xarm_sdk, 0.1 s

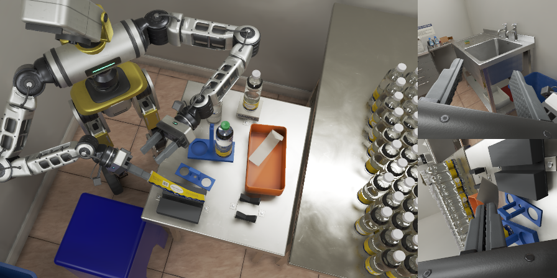R 434 -28 146, 67 60 -44, -33 -29 -90, 1. L 467 8 355, 34 -94 0, -85 -31 -42, 60. Base. Camera 932 -62 1393, -38 20 -90, 47 88 0
right.set_servo_cartesian([433.8, -28.4, 145.7, -116.1, 0.2, -48.0])
right.set_gripper_position(8)
left.set_servo_cartesian([467.2, 7.9, 354.8, -89.8, -65.1, -160.2])
left.set_gripper_position(462)
base.move(0.0, 0.0, 0.0)

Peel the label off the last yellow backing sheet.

right.set_servo_cartesian([439.9, -34.6, 191.8, -122.2, -0.1, -51.0])
right.set_gripper_position(1)
left.set_servo_cartesian([466.9, 8.0, 355.2, -89.8, -65.1, -160.2])
